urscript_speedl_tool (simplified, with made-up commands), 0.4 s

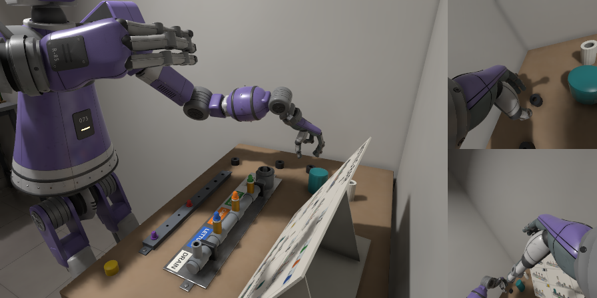R -101 40 424, 51 24 83, 85 -30 -43, 96, tips 15 -12 123, 21 106 124, 4 106 125, -13 107 122. L 274 439 892, 0 100 1, -97 0 -22, 46, tips 15 -16 124, 24 -77 125, 6 -78 125, -10 -40 66. Base. Camera 1356, -2 42 91, 100 4 0

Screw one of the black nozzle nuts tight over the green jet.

right: speedl(in_tool([0.000, 0.000, 0.000, 0.00, 0.00, 0.00]), a=5)
right: rq_move(0)
right: set_thumb([0.000, 0.000, 0.000])
right: set_index([0.000, 0.000, 0.000])
right: set_middle([0.000, 0.000, 0.000])
right: set_ring([0.000, 0.000, 0.000])
left: speedl(in_tool([0.020, -0.017, 0.069, 0.00, 0.00, 0.00]), a=5)
left: rq_move(133)
left: set_thumb([0.000, 0.000, 0.000])
left: set_index([0.000, 0.000, 0.000])
left: set_middle([0.000, 0.000, 0.000])
left: set_ring([0.000, 0.000, 0.000])
set_base([0.000, 0.000, 0.000])
